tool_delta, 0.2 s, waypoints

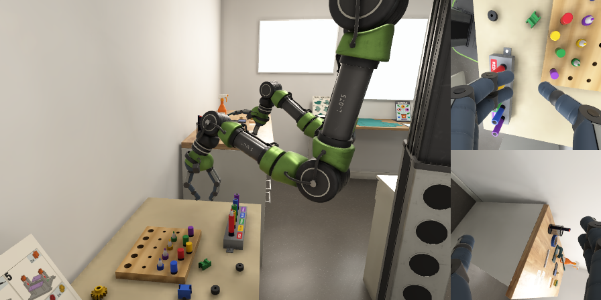R 84 274 1354, -62 55 56, -40 -84 37, 126, tips 0 -75 146, 12 74 147, -12 74 147. L -65 397 854, 14 99 -4, -98 14 12, 30, tips 0 24 145, 12 -23 147, -12 -23 146. Base. Camera 594, 0 28 96, 100 0 0

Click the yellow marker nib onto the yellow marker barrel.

R500500500500500500500i500500500m500500500 L530566506496499500500t500500500i500500500m500499500 B500500500
